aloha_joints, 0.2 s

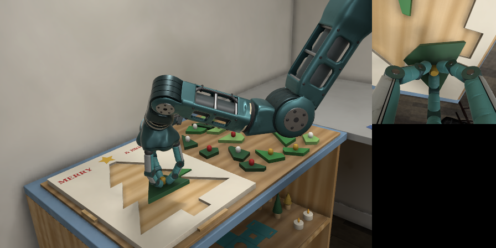R joints -58 24 89 -37 -94 -121, 376 343 98, 0 -2 -100, -98 18 0, 10, tips 0 -14 152, 12 7 152, -11 7 152. Torso joints 727. Base. Camera -279 785 566, 72 -58 -39, -64 -76 -6
[-1.008, 0.411, 1.545, -0.649, -1.645, -2.113, 0.07, 0.000, -0.014, 0.152, 0.012, 0.007, 0.152, -0.011, 0.007, 0.152, 0.727, 0.000, 0.000, 0.000]

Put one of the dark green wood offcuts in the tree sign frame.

[-1.073, 0.460, 1.406, -0.639, -1.561, -2.061, 0.00, 0.000, -0.001, 0.146, -0.003, -0.004, 0.143, 0.003, -0.002, 0.143, 0.727, 0.000, 0.000, 0.000]
